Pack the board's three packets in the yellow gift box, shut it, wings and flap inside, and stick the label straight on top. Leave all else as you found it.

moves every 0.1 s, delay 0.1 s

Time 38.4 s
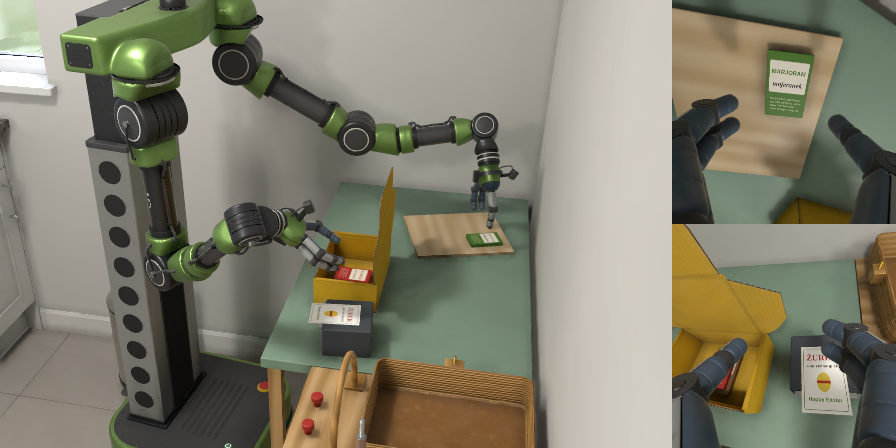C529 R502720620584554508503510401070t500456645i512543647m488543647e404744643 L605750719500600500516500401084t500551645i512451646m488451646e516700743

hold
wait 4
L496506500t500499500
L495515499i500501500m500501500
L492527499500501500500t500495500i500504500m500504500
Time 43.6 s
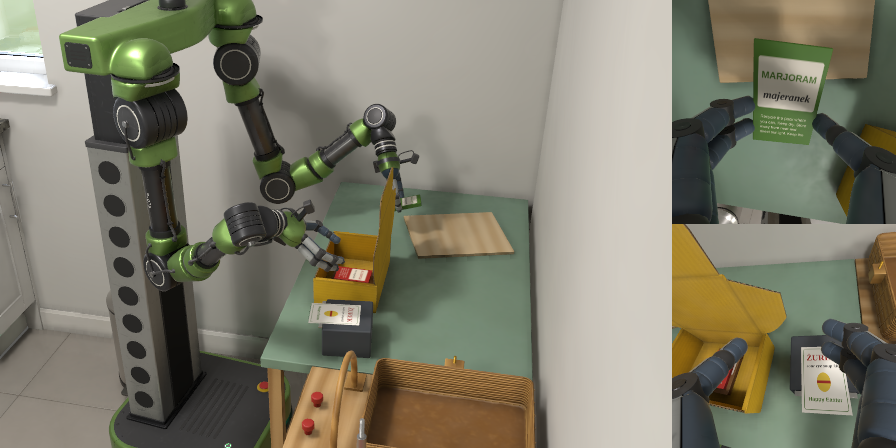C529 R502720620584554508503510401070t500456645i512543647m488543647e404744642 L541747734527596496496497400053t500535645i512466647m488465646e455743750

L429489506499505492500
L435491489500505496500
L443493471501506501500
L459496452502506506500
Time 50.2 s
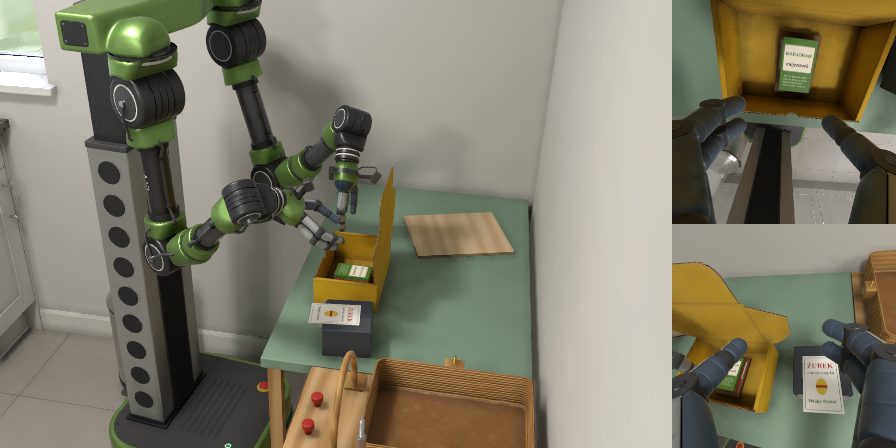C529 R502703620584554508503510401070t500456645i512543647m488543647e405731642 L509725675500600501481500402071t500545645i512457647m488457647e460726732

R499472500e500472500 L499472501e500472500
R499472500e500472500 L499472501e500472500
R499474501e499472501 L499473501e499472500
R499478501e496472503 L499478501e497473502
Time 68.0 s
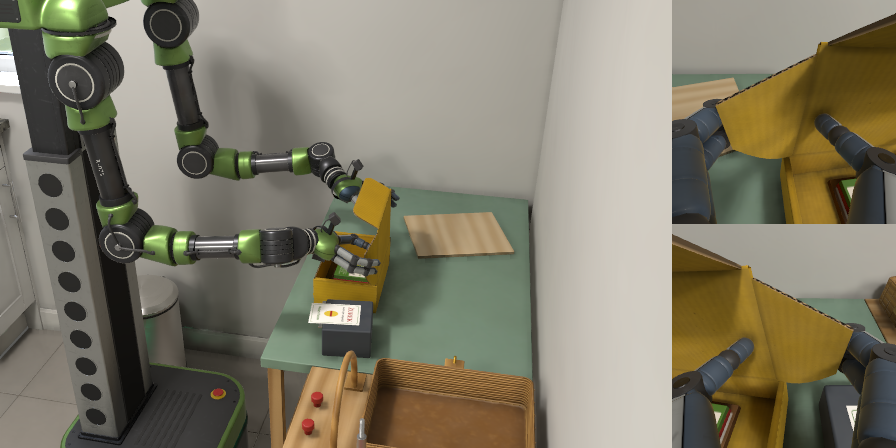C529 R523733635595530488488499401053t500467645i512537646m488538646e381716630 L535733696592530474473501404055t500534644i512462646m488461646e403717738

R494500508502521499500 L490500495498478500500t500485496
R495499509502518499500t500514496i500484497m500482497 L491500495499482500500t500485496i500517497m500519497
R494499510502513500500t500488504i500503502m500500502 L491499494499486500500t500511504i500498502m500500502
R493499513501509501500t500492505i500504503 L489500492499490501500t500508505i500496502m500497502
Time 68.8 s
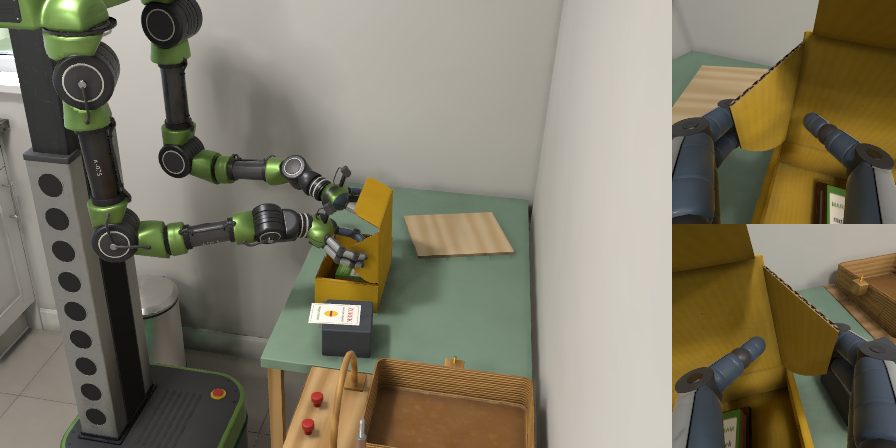C529 R518733642588533465463501407036t500476645i512526647m488530647e377717631 L528733692594533498499499400037t500525645i512473647m488469647e394717740

R491495512503497505500t500515494i500488496m500485496 L486495493500503506500t500485494i500514496m500516496
R493496508503496506500t500513495i500488496m500485496 L490495495500504507500t500487495
R495495504505494507500t500509496i500490497 L493495499499505508500t500491497i500509497m500511497
R496495500507493507500t500503499i500495498m500494498 L496495501497507509500t500498500i500505499m500505499
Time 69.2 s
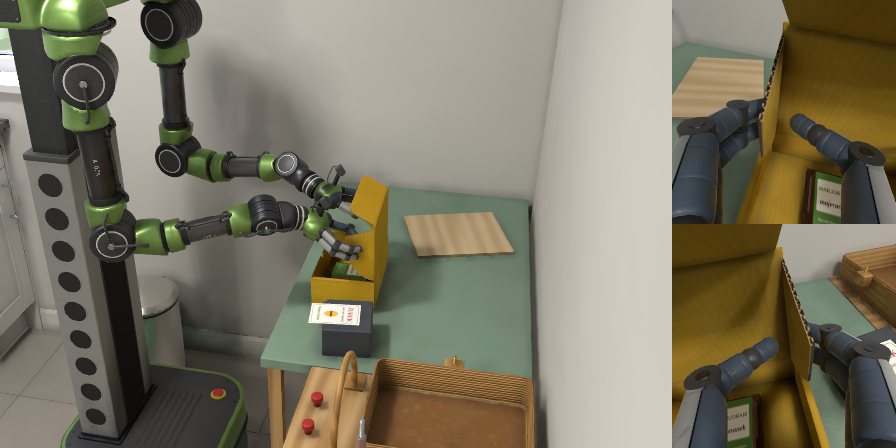C529 R516732645587538469466502406012t500490640i512518644m488519645e376717631 L524732690592538495496498400012t500511640i512482644m488481644e393717741

R497494498509491507500t500501500i500496499 L498495503495509510500t500499500i500504499m500504499
R497494496510490507500t500499500i500498499m500498499 L500494504494510510500t500501500i500503499m500502499
R498494496509491506500t500501500i500497499m500497499 L500494504494510509500t500499500i500503499m500503499
R499495497507492505500t500502499i500496499m500496499 L500495503495508507500t500498499i500504498m500504498
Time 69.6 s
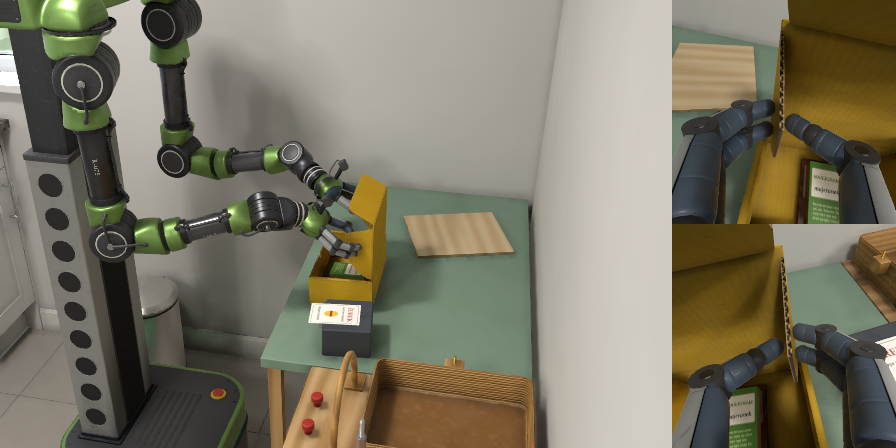C529 R515731644586549483475509403008t500491640i512515643m488517644e377717631 L524731691586548483486491401008t500509640i512485644m488484644e396717740

Rt500508498i500490498m500490498 L500496502497505505500t500492498i500510498m500510498
R499498499502497501500t500508498m500489497 Lt500492498i500510498
Rt500507498i500491498 L499498500t500493498i500509498m500509498
Rt500507498i500491497m500490497 Lt500492498i500510497m500510497
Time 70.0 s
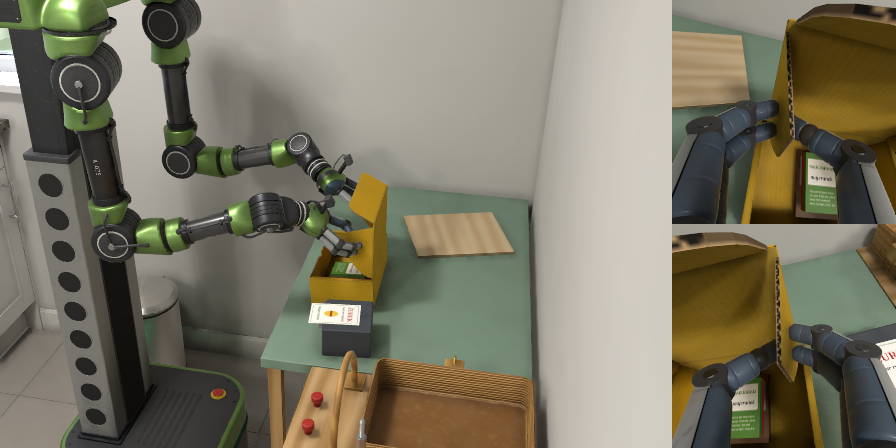C529 R515730644585551488479512403000t500495639i512512643m488513644e378717631 L524730691583552478482488402000t500505639i512488644m488488644e398717739

Rt500508497i500490497 Lt500492497i500511497
R498500501m500490497 L498500500t500492497m500511497
R494503502500500497500t500509496i500489496m500489496 L494503501499500497500t500491496i500512496m500512496
R488507503501500494500m500488496 L488508503497501494500t500490495
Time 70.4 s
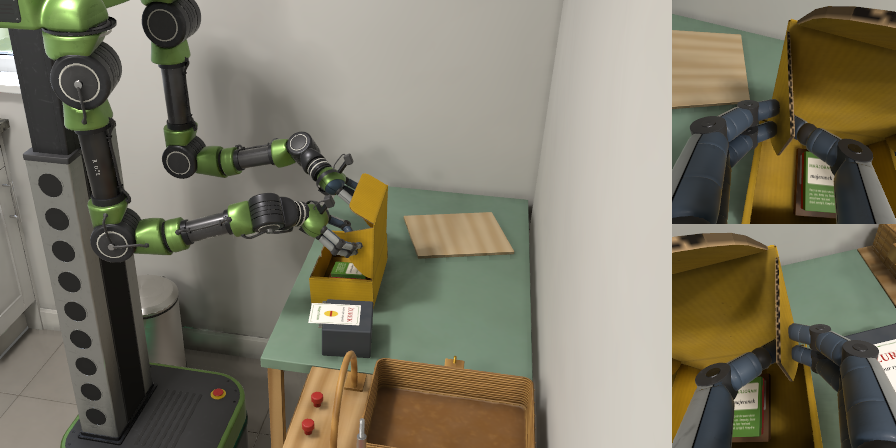C529 R514731644586550489480512403000t500496640i512511644m488513645e378717631 L524730692583550478482487403000t500505641i512489645m488488645e397717739

R483512504500499490500i500488496 L483512504496501491500i500512495m500512495
R480516504499498487500t500509496 L480516505495502488500t500489495i500513495
R480519504498497484500t500510495 L480519505495503485500
R480521503496497482500i500488495m500487495 L481521505495504482500
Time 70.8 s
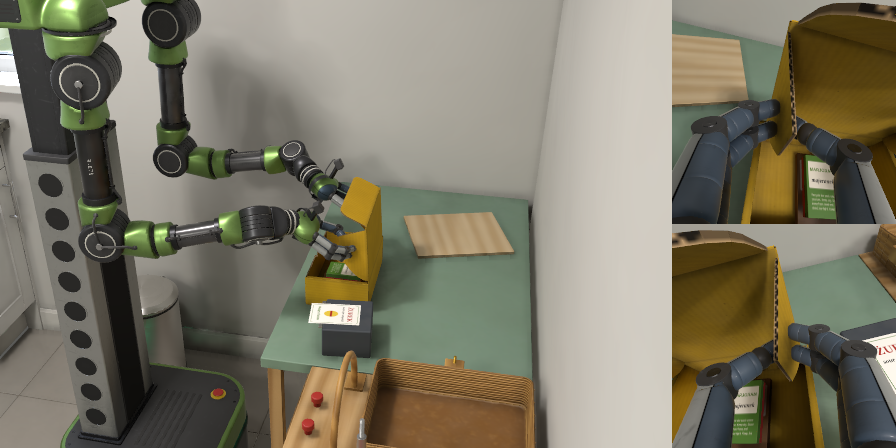C529 R508735645592537491484514402000t500496641i512511645m488512645e369716631 L518735693589538473477485404000t500505641i512489645m488488645e389716741

R482524501495496481500t500511495 L483524506496504480500
R484527500494495481500 L485526506498505480500
R487527498494495482500 L489527506499505481500
R490526498494496484500 L492525505499504483500
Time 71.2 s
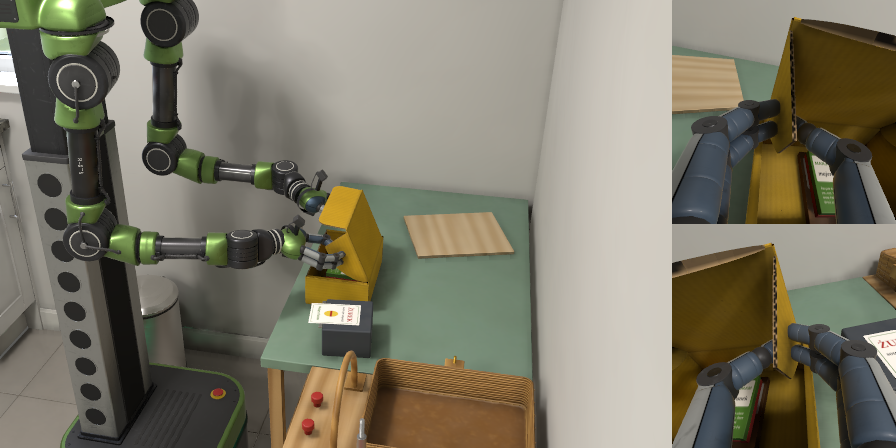C529 R503741645598516494492511401000t500496641i512510644m488512645e363716631 L513741695593517468469489406000t500505641i512489644m488489645e383716741

R492521498494496487500 L494521504499504486500
R494516498495497490500 L495516503500503489500
R495511499 L496510502500502493500
L497506501t500488493i500511496
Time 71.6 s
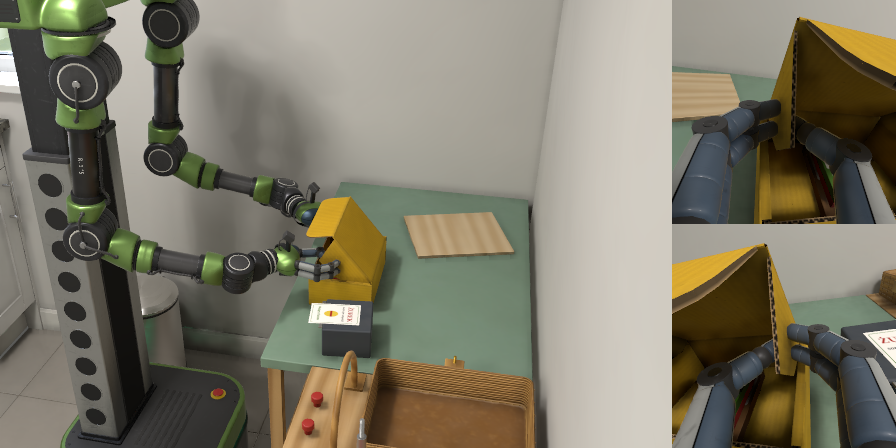C529 R502745645600505496496507400000t500496641i512510644m488512645e364716631 L512745696594505465466493406000t500505641i512490644m488489645e385716740

hold
R499503500500500500500t500512493i500490497
hold
hold
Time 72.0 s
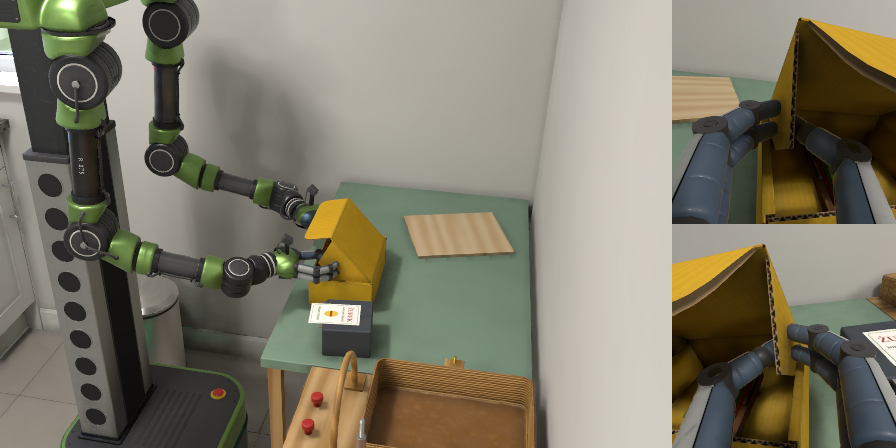C529 R502746645600504496496507400000t500496641i512510644m488512645e364716631 L512746696594504465465493407000t500505641i512490644m488489645e385716740

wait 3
Rt500509495i500493497m500490496
Rt500503498i500497499m500497499
Rt500499500i500501500m500501500
Rt500498500i500502500m500502500
Rt500497500i500503500m500503500
Rt500496500i500504500m500504500
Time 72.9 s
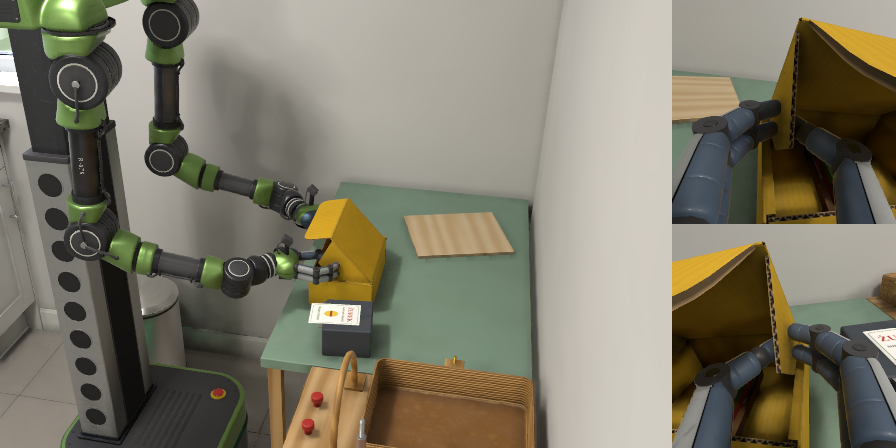C529 R502746645600504496496507400004t500492641i512513644m488515646e364716631 L512746696594504465465493407000t500505641i512490644m488489645e385716740

hold
Ri500502500m500501500
R498499500t500494502i500502501m500501500
R492499502499500503500t500492503i500503502m500501501
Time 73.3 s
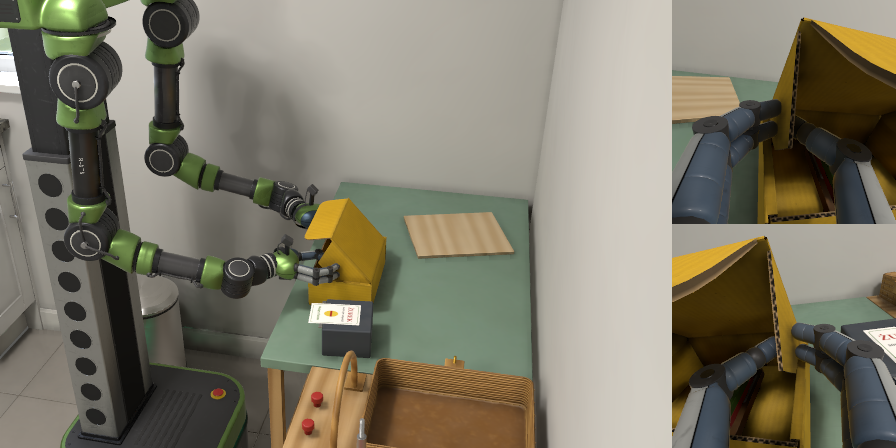C529 R502746645600505496496507400010t500489642i512515645m488517646e364716631 L512746696594504465465493407000t500505641i512490644m488489645e385716740

R484498503498500507500t500490503i500505502m500503501 Li500509497
R474497505497500511500
R467495505497501514500t500494501i500504500m500504500
R464494503497501517500i500503500
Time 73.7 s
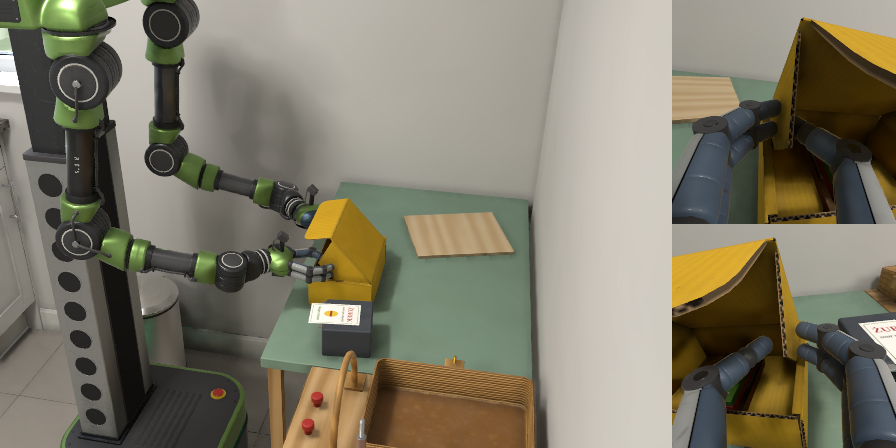C529 R495746646599515496496504400024t500479645i512520647m488520647e356715631 L512746696594504465465493407000t500505641i512490644m488488645e385716740

R467492498497502519500t500495501i500504500m500504500
R478491486499502521500
R490491474501502523500t500496500i500504500m500504500 Lt500487492i500510496
R499491465502502524500
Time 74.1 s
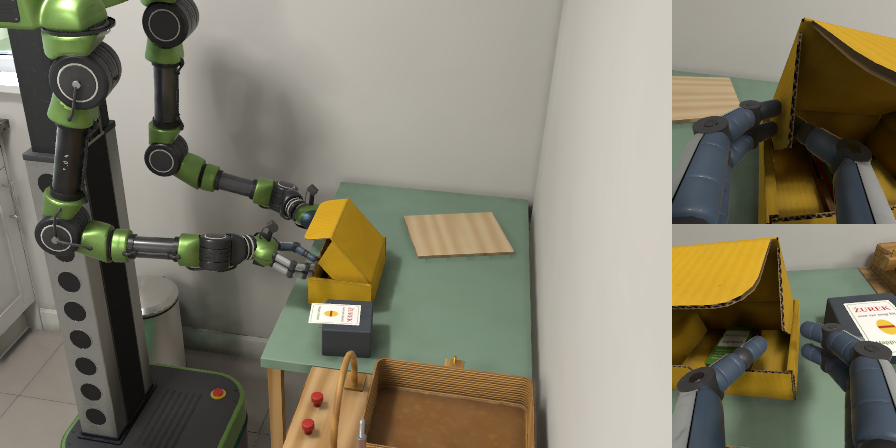C529 R487744643593536495494500400033t500474646i512524647m488524647e348713632 L512746696593504465465493407000t500505641i512490644m488488645e385716740

R504491462502502525500t500497500i500504500m500504500
R505488463501502524500t500497500
R506482465499501522500t500496500i500504500m500504500
R507470472495497516500t500495500i500505500m500505500
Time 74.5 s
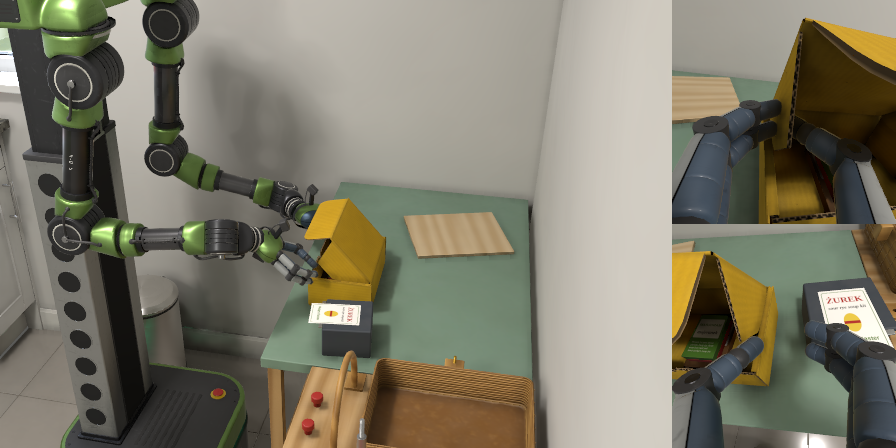C529 R489740630579561494493499400041t500470645i512529647m488529647e358715635 L512746696594504465465493407000t500505641i512490644m488488645e385716740

R509457479491493509500m500504500
R510445488487490503500t500494500i500507500m500506500
R511440496485487500500t500496500i500504500m500504500
R512444509484487500500t500493500i500507500m500507500
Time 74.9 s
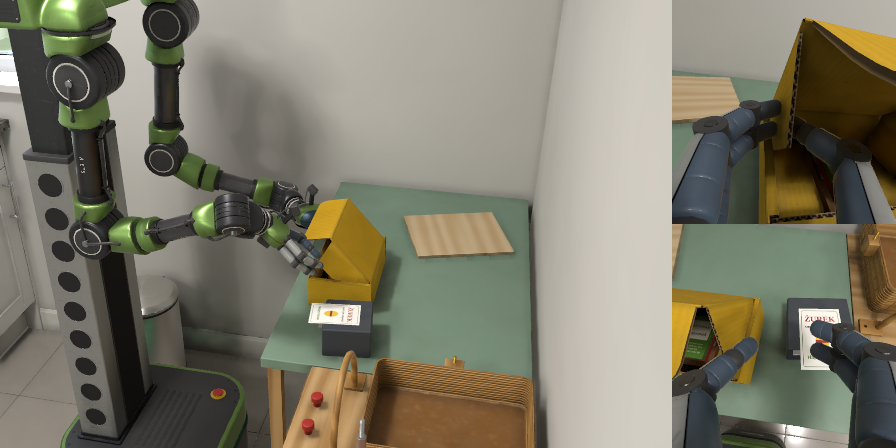C529 R492725627577563494503487401052t500465645i512534647m488534647e370717632 L512746696594504465465493407000t500505641i512490644m488488645e385716740

R511453524484487501500t500496500i500503500m500504500
R510469543485489504500t500494500i500506500m500506500
R509482558486490506500i500504500
R508493568487491507500t500495500i500506500m500505500
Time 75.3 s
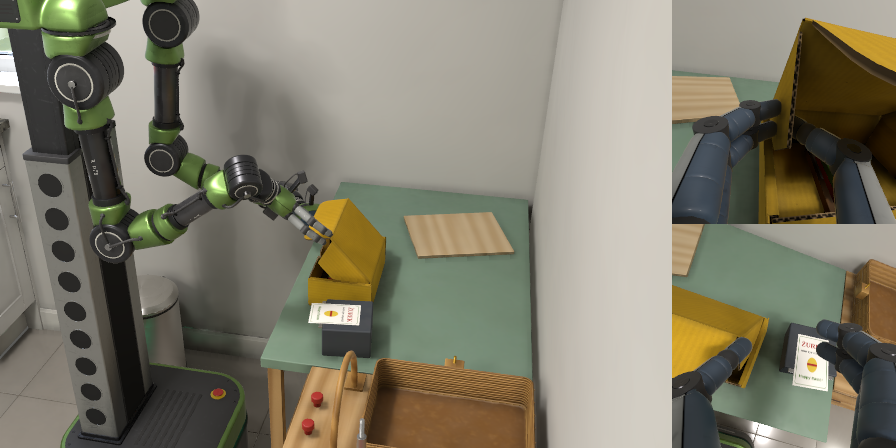C529 R495714637576564493516470406064t500459645i512540647m488540647e382717630 L512746696594504465465493407000t500505641i512490644m488488645e385716740

R508497572488492507500i500504500
R507499573488492508500t500495500i500505500m500505500
R507500573489492508500
R506500570489493508500t500496500i500504500m500504500
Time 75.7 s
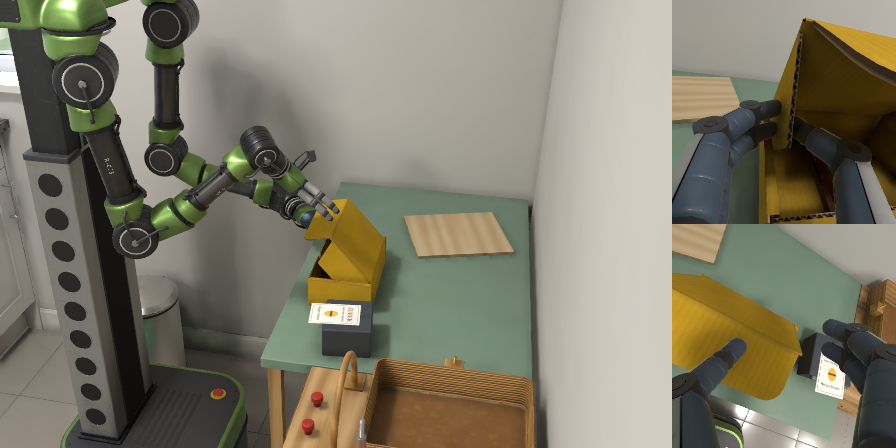C529 R497713661571569490527459413073t500454645i512545647m488544647e392715635 L512746696594504465465493407000t500505641i512490644m488488645e385716740

R505501565490493507500t500497500i500503500m500504500
R505506552492495506500
R506513538495496506500
R505519521498497506500i500501500
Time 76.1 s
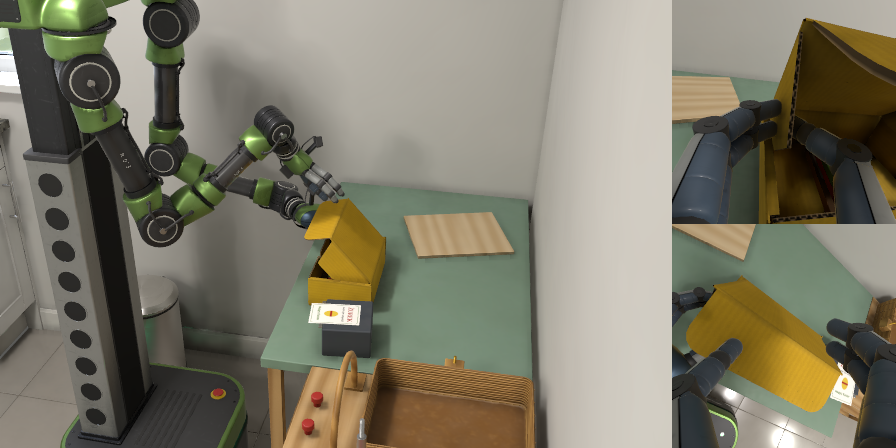C529 R499715679567573486535453419079t500451646i512547647m488548647e401712642 L512746696594504465465493407000t500505641i512490644m488488645e385716740

R503521509500498505500
R501521502501499505500
R500520500501500504500
R499514500 Li500509497m500513495
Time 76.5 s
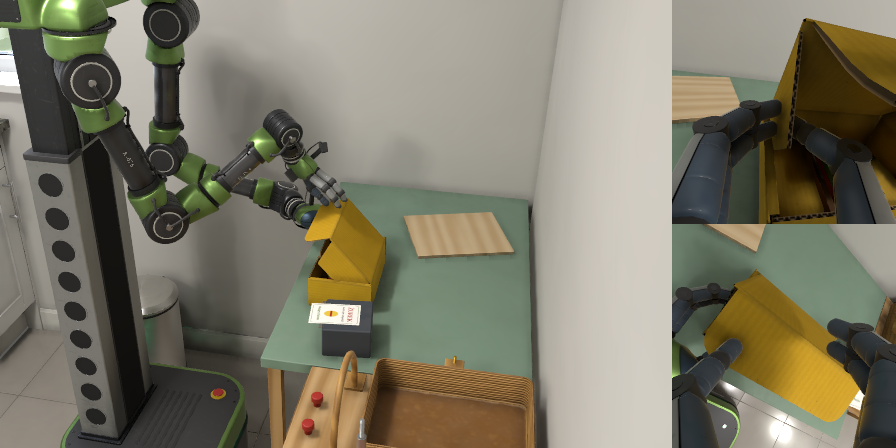C529 R500723682562577487539455420079t500452645i512548647m488548647e402712643 L512746696593504465465493407000t500505641i512490644m488488645e385716740

Rt500499500
hold
hold
hold
hold
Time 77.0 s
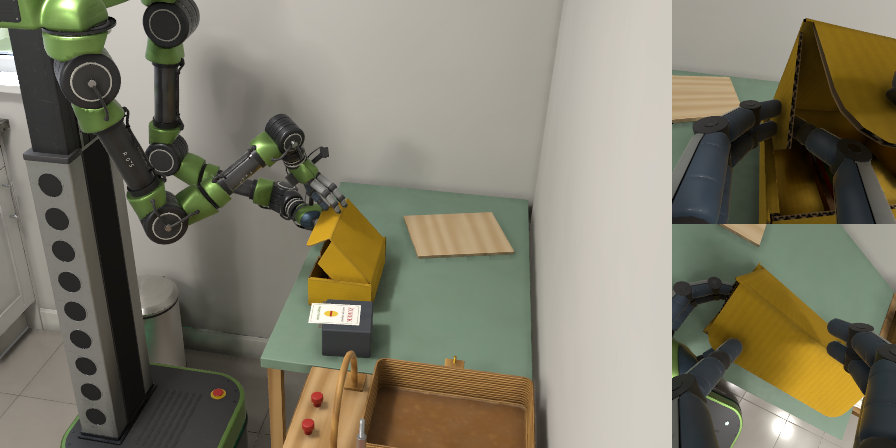C529 R500724682562578488540456420079t500451645i512548647m488548647e402712643 L512746696593504465465493407000t500505641i512490644m488488645e385716740

hold
R500500499t500498500
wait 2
R499500499
hold
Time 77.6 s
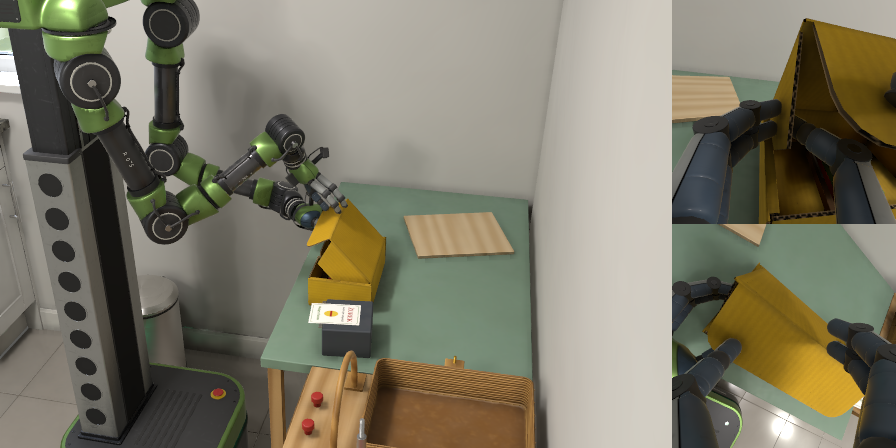C529 R500724681562578488540456420081t500450645i512548647m488548647e402712643 L512746696594504465465493407000t500505641i512490644m488488645e385716740

hold
Lt500490495i500506499m500509497
Lt500497499i500502500m500503499
Lt500501500i500499500m500499500
Rt500501500 Lt500502500i500498500m500498500
Rt500501500 Lt500503500i500497500m500497500
Lt500503500i500497500m500497500
Lt500503500m500497500
Lt500506501i500497500
